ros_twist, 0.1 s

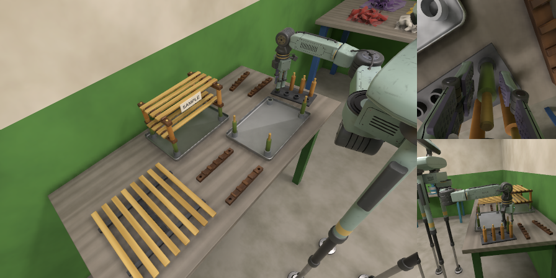R 747 -295 829, 0 0 -100, 94 -35 0, 34. Base. Camera 99 607 1552, 58 -36 -73, -61 -78 -10

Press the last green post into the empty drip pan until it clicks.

twist: {linear: {x: 0.000, y: 0.000, z: 0.000}, angular: {x: 0.00, y: 0.00, z: 0.00}}
gripper: {position: 0.000}
cmd_vel: {linear: {x: 0.000, y: 0.000}, angular: {z: 0.00}}
